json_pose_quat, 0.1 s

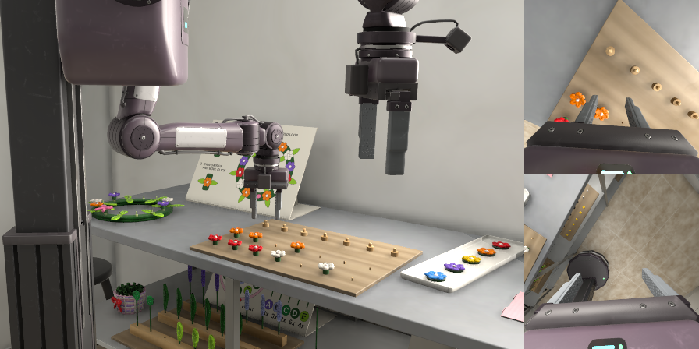R 393 -329 331, 0 0 -100, 0 -100 0, 110. L 318 387 68, 0 1 -100, 98 -21 0, 50. Base. Camera 185 -999 434, 9 98 -18, 100 -9 1
{"right": {"position": [0.393, -0.329, 0.331], "rotation": [0.001, -1.000, 0.000, 0.001], "gripper": 0.110}, "left": {"position": [0.318, 0.387, 0.068], "rotation": [0.004, -0.778, -0.628, -0.004], "gripper": 0.050}, "base": [0.000, 0.000, 0.000]}

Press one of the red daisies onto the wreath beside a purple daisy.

{"right": {"rotation": [0.000, -1.000, 0.000, 0.000]}, "left": {"position": [0.311, 0.333, 0.068], "rotation": [0.001, -0.779, -0.627, -0.001]}}
